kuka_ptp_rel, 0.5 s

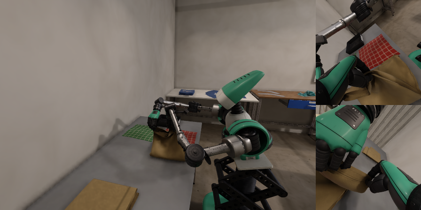R joints 100 26 -70 66 113 -71 -46, 620 -10 183, 2 19 -98, 12 97 20, 0, tips 14 45 121, 16 59 126, 4 58 125, -12 52 122, -28 54 109. L joints 87 25 -51 96 92 -91 -24, 485 -9 185, 1 4 -100, 2 100 4, 0, tips 16 -42 123, 16 -58 126, 4 -55 125, -13 -49 122, -28 -51 109. Torso joints 163. Base. Camera 380 1020 681, 20 -94 -29, -98 -20 -1

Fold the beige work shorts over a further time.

R: PTP_REL {A1 -4.92, A2 7.95, A3 1.35, A4 4.87, A5 3.21, A6 1.68, A7 -4.87}
L: PTP_REL {A1 0.55, A2 -6.84, A3 -4.68, A4 -4.24, A5 -3.40, A6 0.99, A7 -1.41}
